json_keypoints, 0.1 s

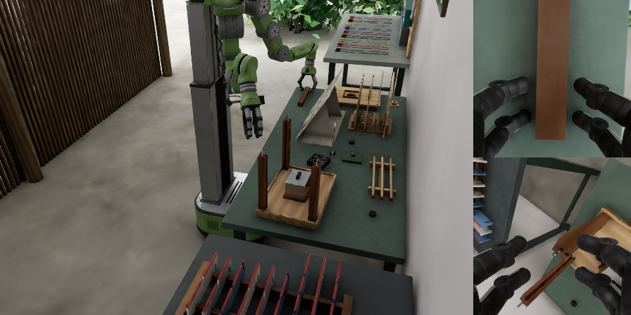R 330 -664 354, 27 -51 -82, -39 72 -57, 46, tips 18 -31 147, 18 31 147, -18 31 147, -18 -31 147. L 306 544 23, 0 -31 -95, -100 -1 0, 41, tips 19 28 147, 18 -29 147, -18 -29 147, -18 29 147. Base. Camera 727 -1913 1085, -30 79 -54, 94 33 -4
{"right": {"points": [297.9, -603.4, 452.3, 342.7, -688.3, 372.9, 317.0, -640.4, 335.0], "thumb": [18.1, -31.2, 146.6], "index": [18.4, 31.1, 146.7], "middle": [-18.4, 30.8, 146.8], "ring": [-18.4, -30.8, 146.8]}, "left": {"points": [305.3, 581.3, 136.7, 275.2, 544.0, 22.6, 335.8, 544.5, 22.5], "thumb": [18.8, 27.8, 147.0], "index": [18.4, -28.8, 146.6], "middle": [-18.4, -28.9, 146.6], "ring": [-18.4, 29.0, 146.7]}, "base": [0.0, 0.0, 0.000]}

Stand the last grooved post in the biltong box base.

{"right": {"points": [297.9, -603.5, 452.2, 342.8, -688.2, 372.8, 317.2, -640.5, 334.9], "thumb": [18.1, -31.4, 146.7], "index": [18.4, 31.0, 147.1], "middle": [-18.4, 31.1, 146.8], "ring": [-18.4, -31.1, 147.0]}, "left": {"points": [305.3, 581.3, 136.7, 279.6, 544.0, 22.6, 331.4, 544.4, 22.6], "thumb": [18.8, 21.8, 147.0], "index": [18.4, -23.8, 146.6], "middle": [-18.4, -23.9, 146.6], "ring": [-18.4, 24.0, 146.7]}, "base": [-0.1, -0.1, 0.000]}
